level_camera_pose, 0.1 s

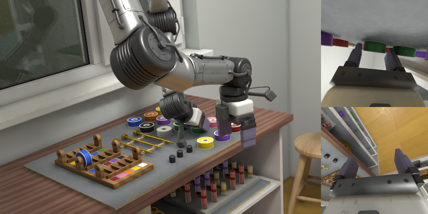R 150 481 1165, 0 100 -1, 44 -1 -90, 94. L 72 591 1568, 43 64 63, -82 0 57, 60. Camera 628, -3 31 95, 100 10 0
R538620541500600499544499410094 L518648642543564563418500557060

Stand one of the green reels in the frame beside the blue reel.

L518649642543564563418500557060
